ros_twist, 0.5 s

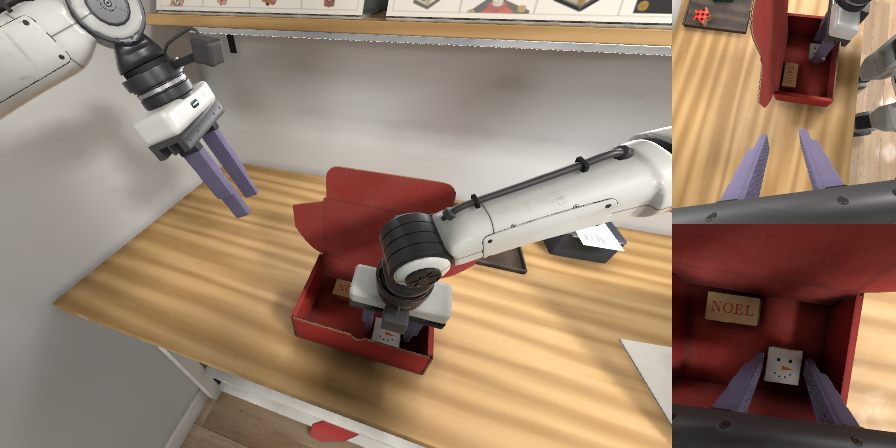R 385 -94 34, 17 -5 -98, -28 -96 0, 58. L 509 152 229, 0 -34 -94, -100 0 0, 44. Base. Head 0 42. Camera 154 0 493, 74 0 -67, 0 -100 0

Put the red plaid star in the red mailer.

right_twist: {linear: {x: -0.012, y: -0.075, z: 0.200}, angular: {x: -0.01, y: -0.01, z: -0.02}}
right_gripper: {position: 0.078}
left_twist: {linear: {x: 0.000, y: 0.000, z: 0.000}, angular: {x: 0.00, y: 0.00, z: 0.00}}
left_gripper: {position: 0.044}
cmd_vel: {linear: {x: 0.000, y: 0.000}, angular: {z: 0.000}}
head: {pan: 0.00, tilt: 0.00}
